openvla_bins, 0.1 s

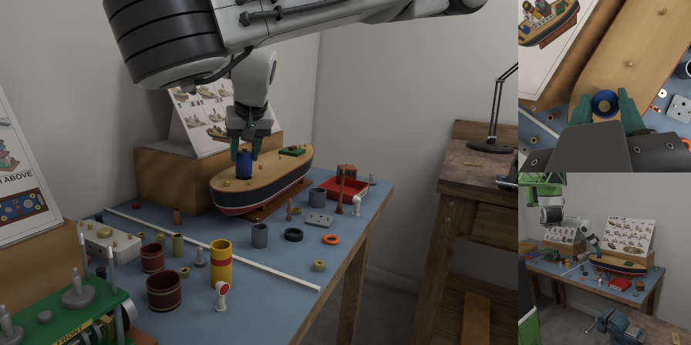R -36 -44 804, -12 68 72, 98 -3 19, 39. Base. Camera 376, 3 -95 -32

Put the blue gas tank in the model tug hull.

129 130 128 129 129 126 88 128 128 128
